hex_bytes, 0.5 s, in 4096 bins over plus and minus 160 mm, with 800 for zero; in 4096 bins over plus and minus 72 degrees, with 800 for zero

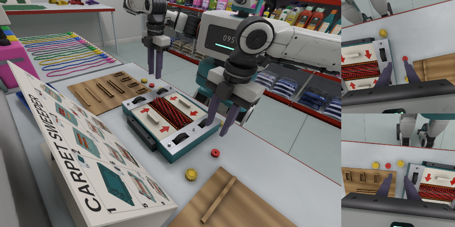R -45 325 654, 0 100 -1, 65 -1 -76, 42. L 168 327 336, 0 100 0, 65 1 -76, 42. Base. Camera 428, 5 65 76, 100 -8 0

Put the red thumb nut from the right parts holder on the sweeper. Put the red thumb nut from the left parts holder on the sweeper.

8DE5A2A38800800800ABD798966A22800800800ABC800800800
